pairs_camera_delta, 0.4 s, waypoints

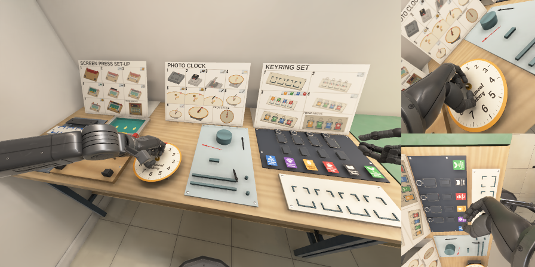R 451 24 364, -55 -7 84, 35 89 30, 10, tips 15 35 124, 23 59 125, 6 59 125, -10 41 66, -22 39 60. L -166 100 510, 5 73 69, -43 64 -64, 12, tips 18 -28 106, 18 -67 108, 6 -43 74, -10 -40 66, -22 -39 60. Base. Head 10 32. Camera 1252, -3 -74 -68

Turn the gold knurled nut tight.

R: position x=+0 y=+0 z=+0 rotation rx=+0.0 ry=-0.1 rz=+0.1 grip=-1 thumb thumb_x=+0 thumb_y=+0 thumb_z=+0 index index_x=+0 index_y=+0 index_z=+0 middle middle_x=+0 middle_y=+0 middle_z=+0 ring ring_x=+0 ring_y=+0 ring_z=+0 little little_x=+0 little_y=+0 little_z=+0 | L: position x=+0 y=+0 z=-1 rotation rx=-1.2 ry=-36.2 rz=-32.6 grip=+1 thumb thumb_x=+0 thumb_y=+0 thumb_z=+0 index index_x=+0 index_y=+0 index_z=+0 middle middle_x=+0 middle_y=+0 middle_z=+0 ring ring_x=+0 ring_y=+0 ring_z=+0 little little_x=+0 little_y=+0 little_z=-1 | base forward=+0 left=+0 turn_left=+0.0 | head pan=-0.1 tilt=+0.0
